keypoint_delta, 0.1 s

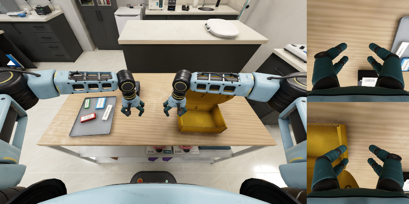R 113 492 312, 0 100 -1, -100 0 0, 50, tips 19 -33 131, 19 33 131, -19 33 131, -19 -33 131. L -107 493 313, 0 100 0, -100 0 0, 49, tips 19 33 131, 19 -33 131, -19 -33 131, -19 33 131. Base. Head 0 52. Camera 621, 0 79 61, 100 0 0

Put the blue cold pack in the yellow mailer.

R501500500504500500495500500t500500500i500499499m500499500r500501499 L465502519478500500523500501t500512500i500487500m500488500r500512500 B500500500
